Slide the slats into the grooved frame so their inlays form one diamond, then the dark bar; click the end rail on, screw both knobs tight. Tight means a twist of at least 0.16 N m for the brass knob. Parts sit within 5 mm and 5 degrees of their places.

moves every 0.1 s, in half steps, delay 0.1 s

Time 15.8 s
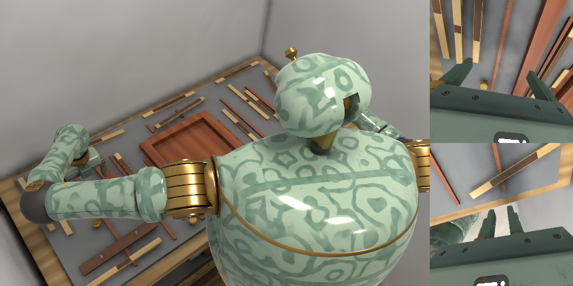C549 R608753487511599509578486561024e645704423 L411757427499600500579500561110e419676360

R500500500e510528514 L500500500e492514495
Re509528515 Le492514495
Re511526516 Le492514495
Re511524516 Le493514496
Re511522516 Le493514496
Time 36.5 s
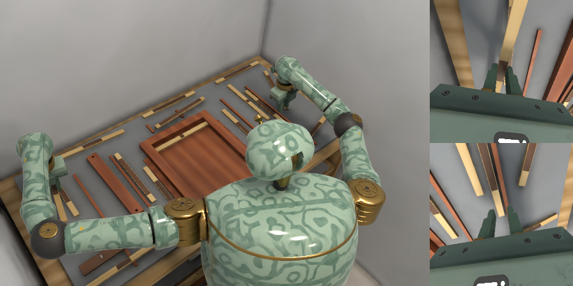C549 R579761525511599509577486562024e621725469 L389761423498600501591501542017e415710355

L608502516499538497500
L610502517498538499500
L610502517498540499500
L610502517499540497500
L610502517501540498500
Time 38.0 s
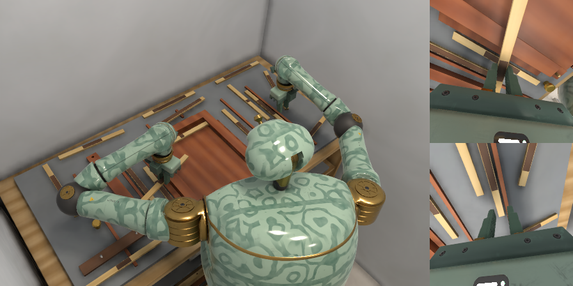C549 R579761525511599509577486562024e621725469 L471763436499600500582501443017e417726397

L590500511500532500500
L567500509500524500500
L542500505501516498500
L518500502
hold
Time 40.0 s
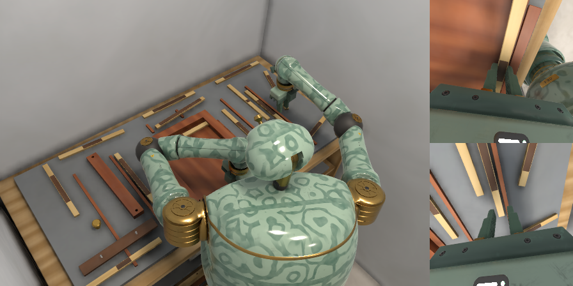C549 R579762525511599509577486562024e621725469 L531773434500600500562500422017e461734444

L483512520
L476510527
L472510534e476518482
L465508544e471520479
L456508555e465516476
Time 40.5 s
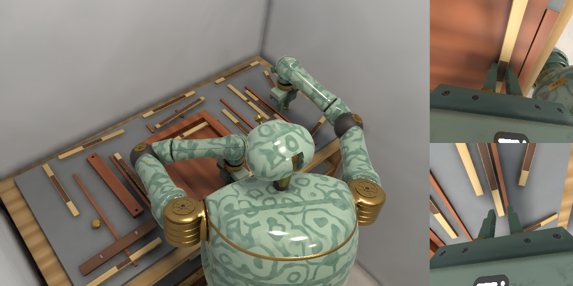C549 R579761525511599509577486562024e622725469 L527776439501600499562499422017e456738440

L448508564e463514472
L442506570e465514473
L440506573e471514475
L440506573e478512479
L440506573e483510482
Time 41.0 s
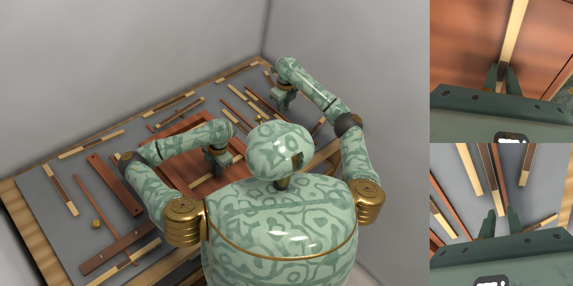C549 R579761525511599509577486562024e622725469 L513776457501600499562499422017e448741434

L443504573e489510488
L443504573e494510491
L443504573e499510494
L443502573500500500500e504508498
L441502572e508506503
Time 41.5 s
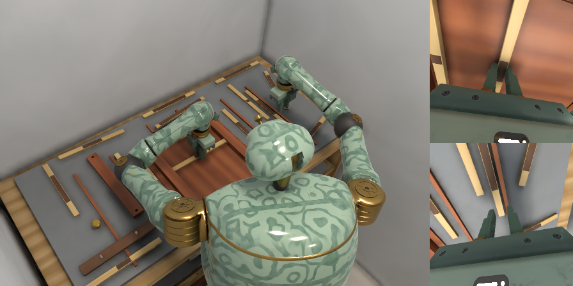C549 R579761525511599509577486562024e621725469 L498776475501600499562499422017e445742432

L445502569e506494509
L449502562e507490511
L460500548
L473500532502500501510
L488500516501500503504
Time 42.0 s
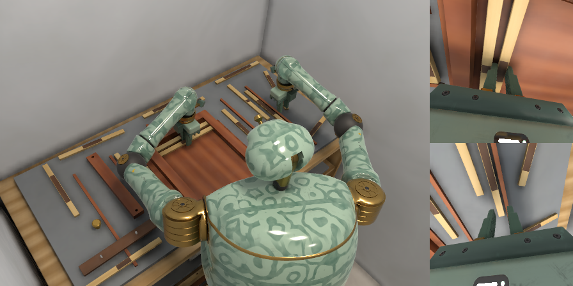C549 R579761525511599509577486562024e622725469 L487776490502600499562498421017e447741434

hold
hold
L498496499
L498486499
L498472499501500498509
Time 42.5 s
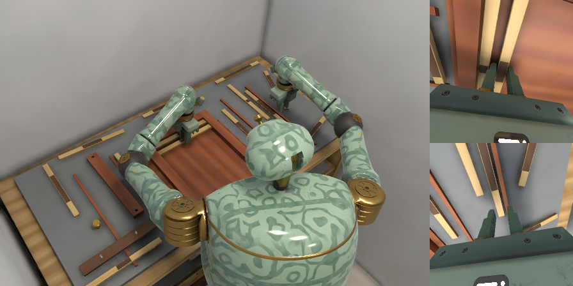C549 R579761525511599509577486562024e622725469 L485776492501600499562499421021e448741434

L494448499
L481430500
L449442499e469446490
L413466500499502502500e461468476
L394486500
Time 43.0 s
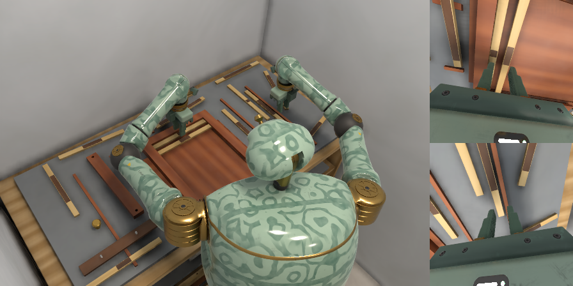C549 R579761525511599509577486562024e621725469 L477763492501600500562499421030e443731434

L391494500500504500500
L391498500502504501500e467494470
L390498502502504501500
L388496501
L391498500499504502500
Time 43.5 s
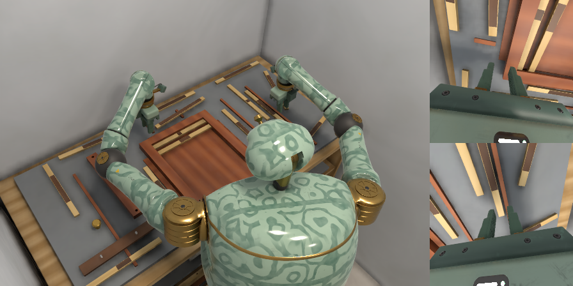C549 R579761525511599509577486562024e621725469 L448761493501600500559499419030e434728426

L391498500
L393498501501504503500
L400498501
L412498501502502501500
L438498501502502501500
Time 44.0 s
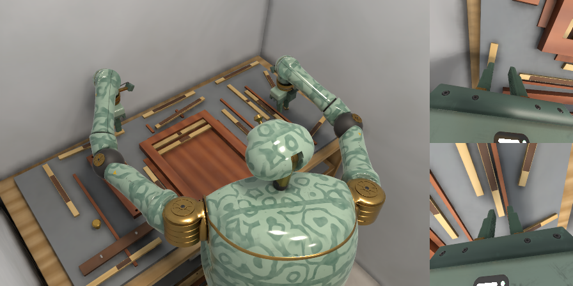C549 R579761525511599509577486562024e621725469 L420761493501600500557499418030e433727425

L462498500
L484498499
hold
hold
hold
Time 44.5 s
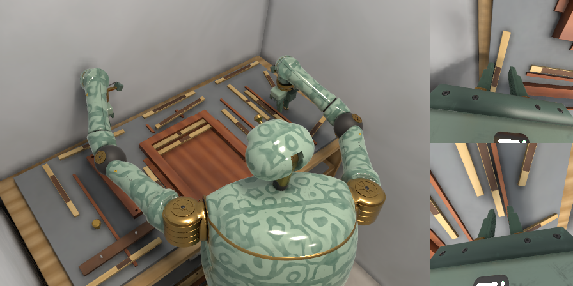C549 R579761525511599509577486562024e621725469 L413761493500600500556500417030e434725427

L500498500
L500500500
L500508500
L501520498
L501540498
L498554499
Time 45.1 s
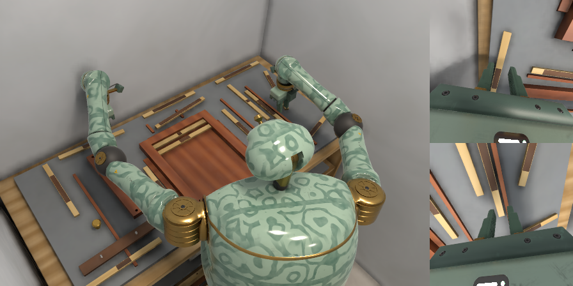C549 R579761525511599509577486562024e621725469 L413764493500600500556500417030e434726427

L498552499
L499542497
L499532497500500500500
L499526497
hold
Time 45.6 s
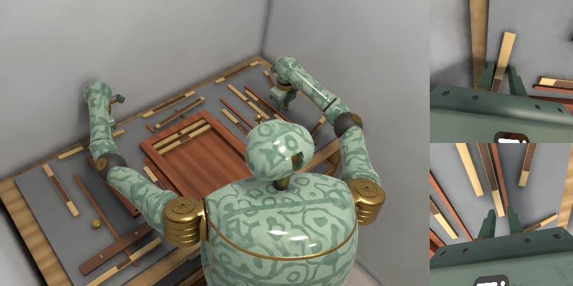C549 R579761525511599509577486562024e621725469 L412776493500600500556500417030e434732425

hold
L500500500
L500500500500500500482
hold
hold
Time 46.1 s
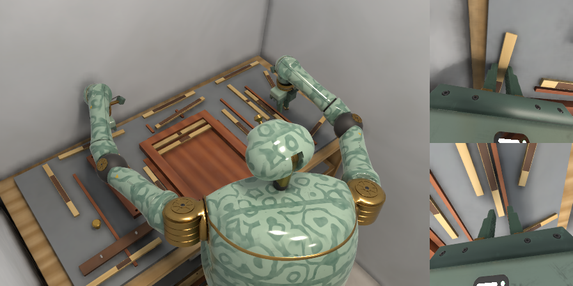C549 R579761525511599509577486562024e621725469 L412777493500600500556500417017e435733425

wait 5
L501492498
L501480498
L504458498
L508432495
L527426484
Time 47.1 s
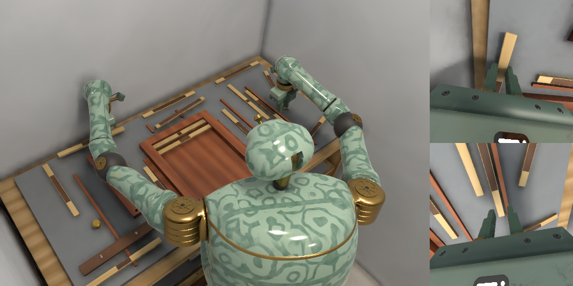C549 R579761525511599509577486562024e621725469 L413771493500600500556500417017e434731425

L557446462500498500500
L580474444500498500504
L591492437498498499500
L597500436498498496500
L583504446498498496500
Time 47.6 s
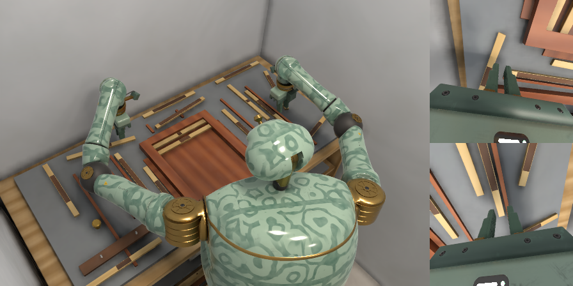C549 R579761525511599509577486562024e621725469 L428762483498600501557502418012e426730414

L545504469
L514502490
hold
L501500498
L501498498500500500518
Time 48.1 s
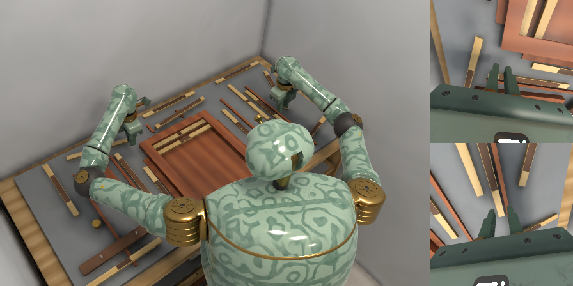C549 R579762525511599509577486562024e621725469 L439762476500600500558500418012e423729409

L496498500
L486498500500502500500
L467498503500506500500
L446498506500510500500
L428498509500512500500
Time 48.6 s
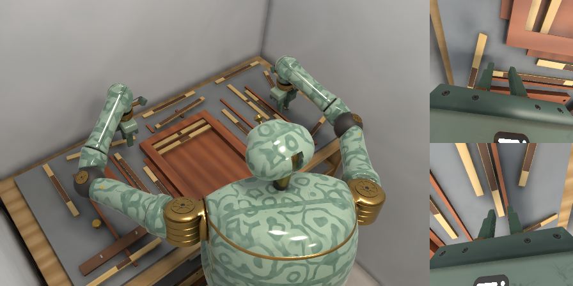C549 R579761525511599509577486562024e621725469 L435762477500600500556500417030e422729409

L415498511500514500500
L416496509500514500500
L425496510500512500500
L444496507501510503500
L462498504501508503500
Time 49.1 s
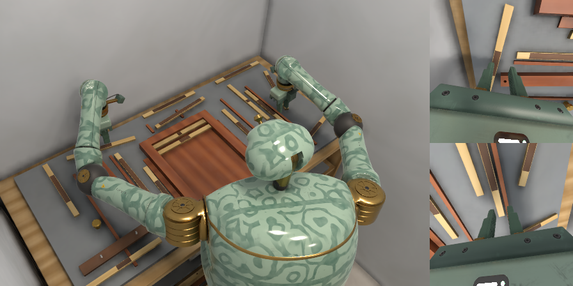C549 R579761525511599509577486562024e621725469 L413762480501600500545499411030e424729412

L480498502
hold
hold
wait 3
L501496498
hold
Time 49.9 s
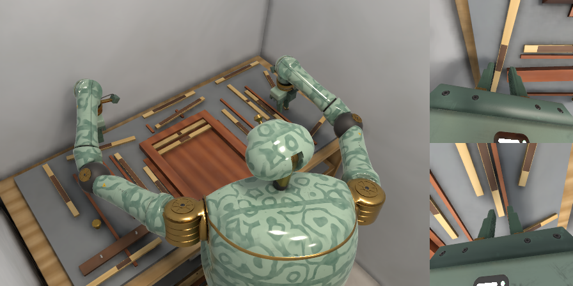C549 R579761525511599509577486562024e621725469 L409761480500600500543500410030e425729413

hold
hold
L499508497
L499522497501500498500
L499540497e503530495
L499552497501500498500
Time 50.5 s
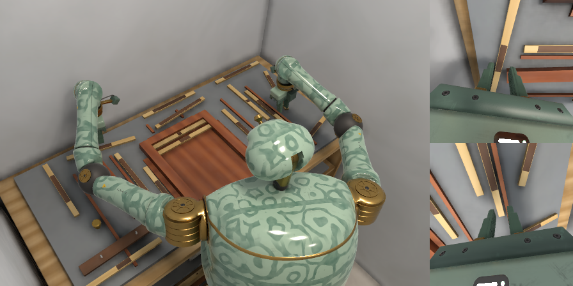C549 R579761525511599509577486562024e621725469 L409763480500600500543500410030e425730413

L501552498501500498500
L501542498
L501532498
L501524498
L501512498
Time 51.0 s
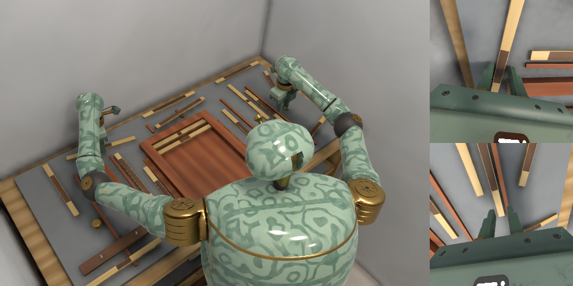C549 R579761525511599509577486562024e621725469 L409775480501600501543500410030e426737411

hold
hold
L500500500500500500482
hold
hold
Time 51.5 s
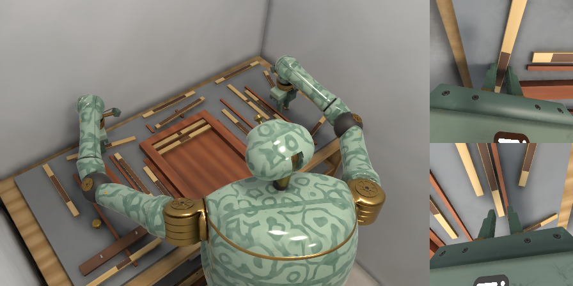C549 R579761525511599509577486562024e621725469 L409777480501600501543500410017e426738411

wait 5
L501496498
L501486498
L501472498
L504446498
L513428494
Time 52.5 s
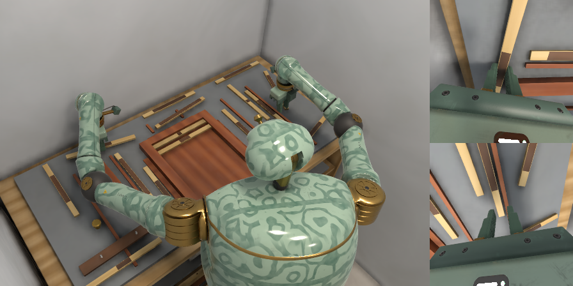C549 R579761525511599509577486562024e621725469 L410773480501600501543500410017e425737411

L541434481500496500500
L572456465500494500500
L591480456500494500500
L598496453499492497500
L602502451498492496500
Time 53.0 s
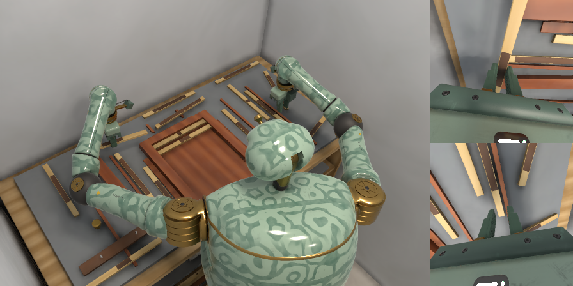C549 R579761525511599509577486562024e621725469 L425761472500600502546502411017e420730405

L602502451497492498500
L601502452498492499500
L601502452499492497500
L601502452499492497500
L601500452498492499500e505500515
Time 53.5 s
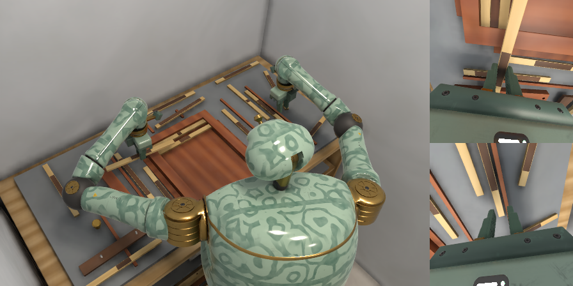C549 R579761525511599509577486562024e621725469 L452762460500600501553501415017e418727399

L601500452498494499500
L602502453498494499500
L602502453498492499500
L601500452501492498500
L593500457501494498500
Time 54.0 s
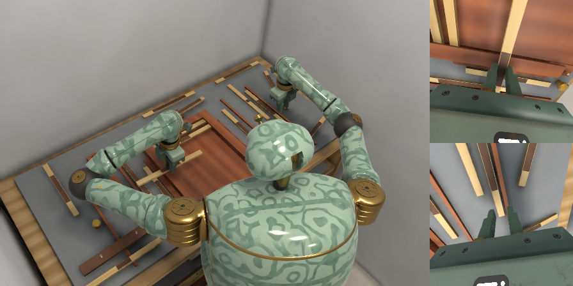C549 R579761525511599509577486562024e621725469 L478763447499600500559501419017e420726406

L581502461498494499500
L560500472e526500545
L539500482499498497500
L518500490
L506498494500498500500
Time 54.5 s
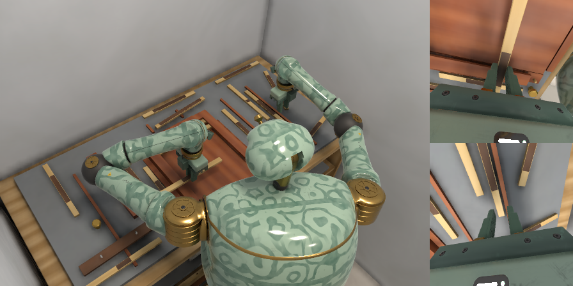C549 R579762525511599509577486562024e621725469 L494763440500600500562500421017e427725418

L501498498
L502500501500500500500
hold
R501500498 L503498499
R500510500 L514500497
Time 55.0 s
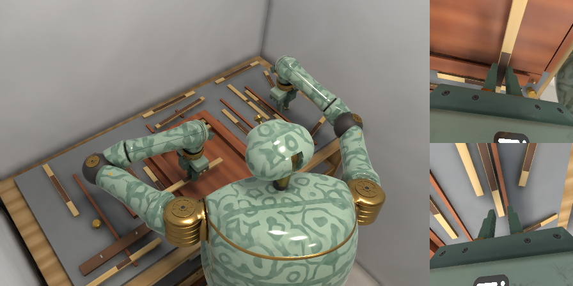C549 R579761525511599509577486562024e621725469 L494763440500600500562500422017e427725418

R498522499 L529502495
R497540501 L556506490
R499552502 L580508486
R499548502 L601512483e580504579
R500536500 L608512483499500497500e596508577
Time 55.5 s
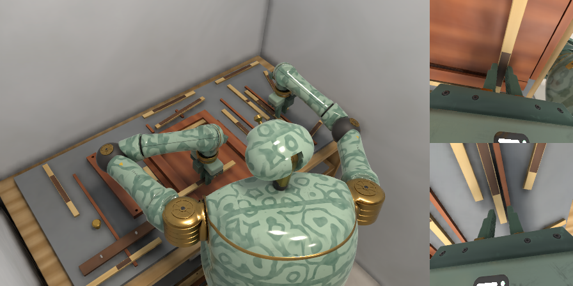C549 R579769526511599509577486562024e621730468 L505765438500600500562500422017e436724428

R499526497 L603512482e596508565
R501522498 L591514484e589508551
L562524487
R498506499 L533534492
R496506495 L512540500
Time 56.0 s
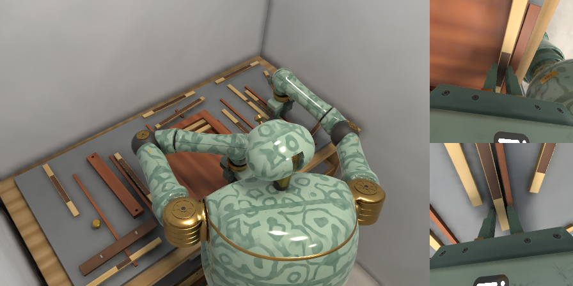C549 R579776526511599509577486562024e621734467 L530770434500600500562499422017e459726444

R493506493 L499538506
R489506491 L489522514
R488504490 L481506523
R491504492 L473506532e475516484
L469506537
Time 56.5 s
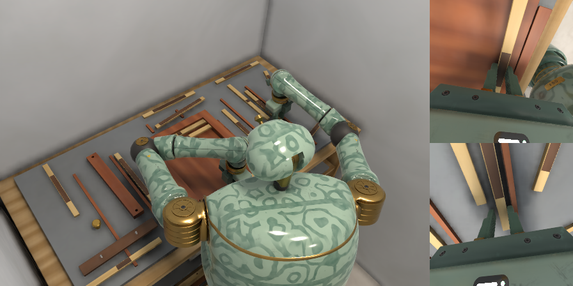C549 R577776524512599509577485562024e620734467 L528776438501600499562499422017e457732442

R498500499498502503500 L460504548
R500500500494502506500 L450504561
R500502500491500511500 L443504568e461514471
R500502500489500514500 L441502572e468516473
R500502500490500512500 L440502573e473512476
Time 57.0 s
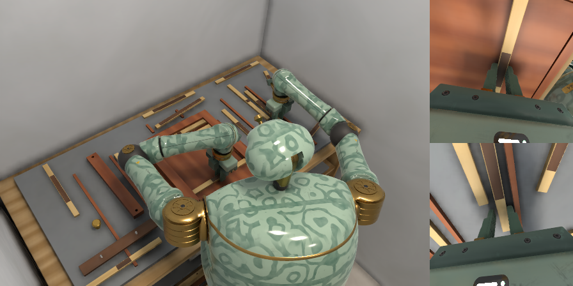C549 R577777524506600504578493562024e620734467 L516776452501600499562498422017e448735436

R500502500495500508488 L440500573e478510482
R498500499498500503500 L440500573
L440500573
L440498573
L441498572500500500500
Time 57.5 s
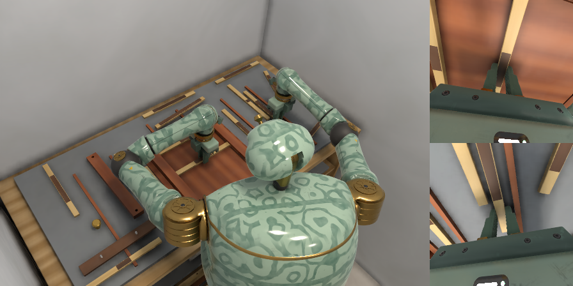C549 R576778524500600500579500562017e621735467 L503776469501600499562499422017e443737432

L445498569
R501498498 L448498564e512508507
R501488498 L460496548
R501472498 L475498532502500501510
R499446494500498500500 L488496516502500501504
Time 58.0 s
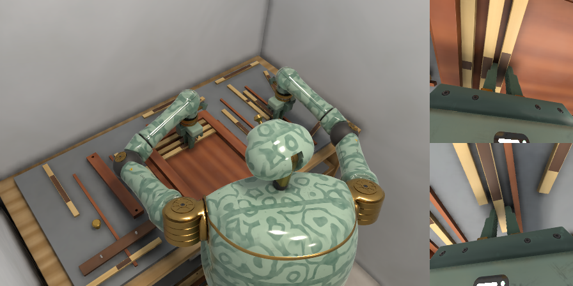C549 R577776524501600500578499562017e621734468 L488776487502600499562498422017e445738433

R495430490500494500500
R486436473500482500500
R479456454500470500500
R476480445500464500500 L501488498
R474494444497462501500 L499472497500500500509
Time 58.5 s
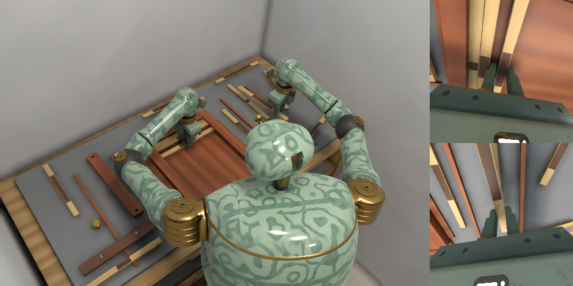C549 R573762517501600501568499574017e623727468 L487775488501600499562498422021e445738433

R474500444497462501500 L494446494500498500500
R474502444500464500500 L485430490502492501500
R472502442500464500500 L457442475502482501500
R472502442498462499500 L430468461500470500500
R472500443498462499500 L414488456498464499500e438488440
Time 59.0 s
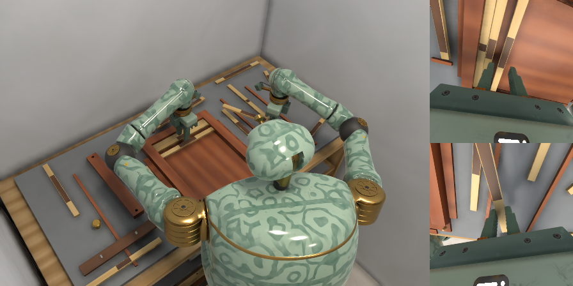C549 R566762503501600501539499592017e627728468 L481762485501600500569500428030e440728432

R472500442499464502500 L413496455498462499500e443496436
R476502445499464502500 L414498453500462500500
R476502445500464500500 L414498453499462502500
R474500444500464500500 L412500452497464501500
R472500443498462499500 L414500453498464499500
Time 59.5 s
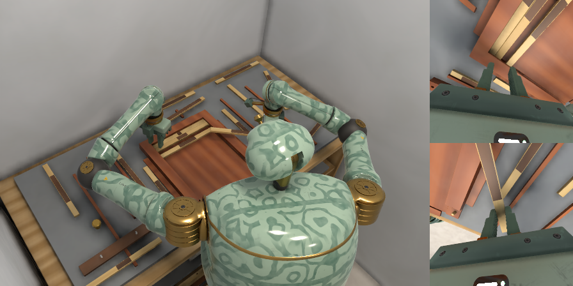C549 R560763488500600501506499600017e626730467 L458761473501600500590499456030e425725414

R474500444498462499500e488488504 L414500453500462500500
R473500445500464500500e488486504 L413498455499462502500
R474500444499464502500 L413498455499462502500
R474502444497464501500 L414498453500464500500
R474502444498464499500 L414500453500464500500
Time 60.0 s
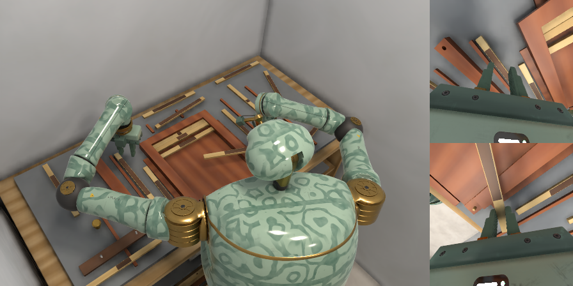C549 R552763473500600500472500596017e623729468 L435761461501600500599499489030e416722395

R474500444500464500500 L414500453499462502500
R475500446499464502500e475498503 L413498455499462502500
R475500449499466502500e475494503 L415498454500464500500
R481500459500472500500 L415500454500464500500
R488500471500482500500 L414500453499462502500
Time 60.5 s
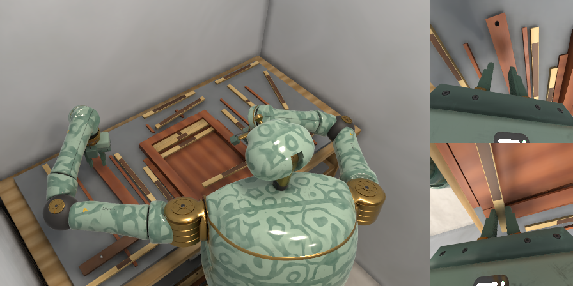C549 R546764460500600500445500583017e616728469 L414761450501600500598499520030e413719379

R495500485 L414498453499462502500
R500500496499498502500 L415498454501464503500
R500498500 L419498456501466503500
L427498462500468500500
L445500470500476500500
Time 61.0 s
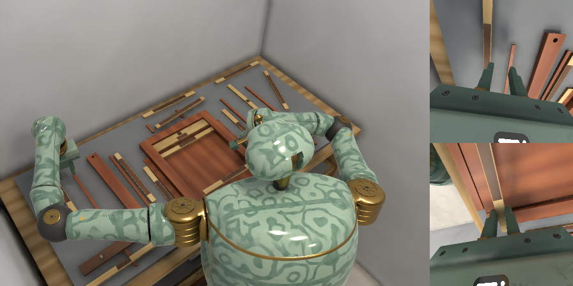C549 R545764456500600500438500578017e614729469 L392761438500600500586500551030e413717370

L465500480499486502500
L485498490499494502500
hold
hold
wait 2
R503504488 L500508500
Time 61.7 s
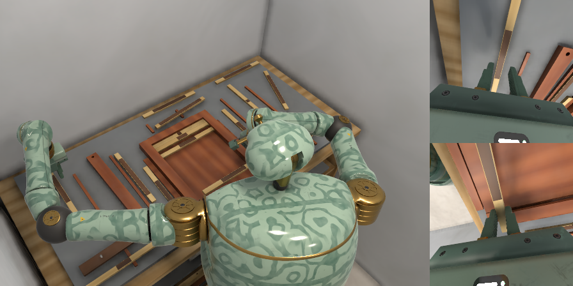C549 R545764456500600500438500578017e614728469 L383761433500600500579500562030e413716369

R505512473501498498500 L500520500502500501500
R505522458 L502538501
R505530454 L503550499
R505538465e497534493 L503550499
R502540485e498542492 L500542500
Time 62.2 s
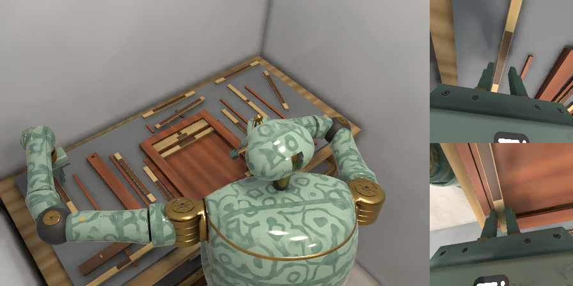C549 R545767450500600501437500578017e613730469 L383767434500600500579500562030e413717368

R496536502e498538492 L500532500
R490528512e495528492 L500524500502500501482
R486514519e489516495 L501512498
R480508528e486512496
R471508539e479512496
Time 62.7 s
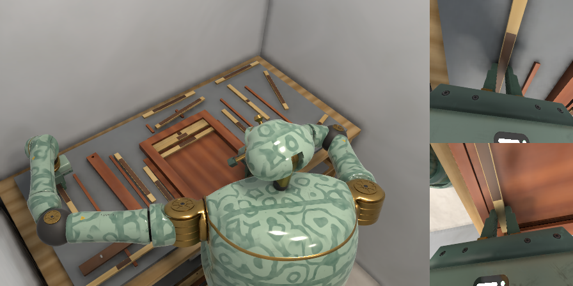C549 R544776449501600500437500578017e612738467 L383777434499600501579500562017e413717368

R463508548e472512496
R455506561e461514494 L500502500500500500495
R446506570e450514493
R442506574e444512491 L500490500
R441504576e439510488 L500474500
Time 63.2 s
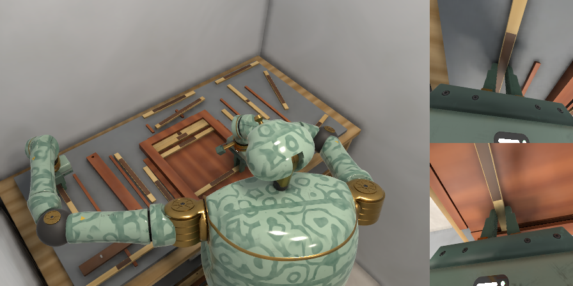C549 R534776462501600500437501578017e603740466 L383777434499600501579500562017e413717367

R442504577e432508484 L503446502498502499500
R442504577e427504480 L513428501498506499500
R441502576e421498476 L543436503500516500500
R442502574 L571460504500528500500
R443502573 L588482506498536499500
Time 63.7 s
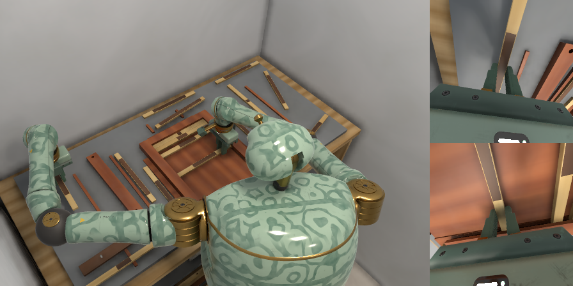C549 R518776482501600499437501578017e585739462 L387764434499600501582500557017e413716366

R448502569 L593494506499538497500
R460502548 L587500505499536497500
R473504523502498501500e454440483 L581502503499532497500
R487500518502500501510e475444491 L582502504498532499500
R493498515502504501504e488470493 L587502505500534500500
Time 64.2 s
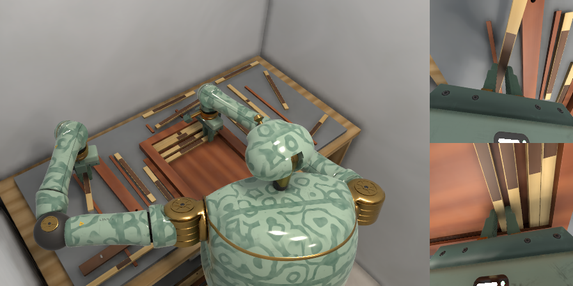C549 R507776495501600500437501577017e565727455 L408761435499600501595501531017e413714363

R497498508e497492498 L590502507501536498500
R500496500502500501500 L593500506499538497500
R501488498 L594500505498538499500
R500480500 L594502505500538500500
R506458499500500500509 L594502505500538500500
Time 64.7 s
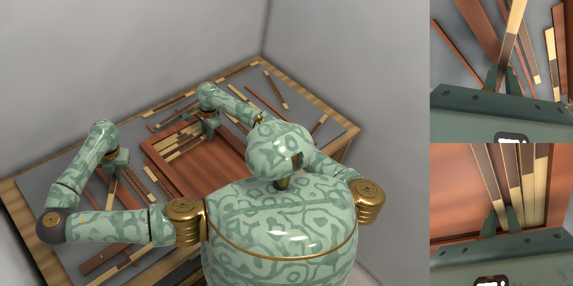C549 R506775497501600501437500578021e564723454 L433762437499600500600501496017e413716368

R517432496 L594500505498538499500
R541432495500498500500 L591498505499536497500
R572458491500496500500e600506556 L587500505501534498500e505512560
R596482487500494500500 L585502504500534500500
R611496485498494499500 L588500506500534500500
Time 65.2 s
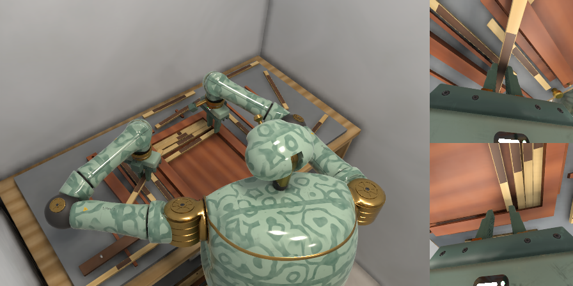C549 R513762497501600501436499577030e576721462 L457763438500600501593500463017e413721382

R617500483497494501500 L591500505500536500500
R617500483498492499500 L592500504498538499500
R618500482498492499500 L592500504500536500500
R618500482497494498500 L588500503500534500500
R617500483497494498500 L578500504500532500500
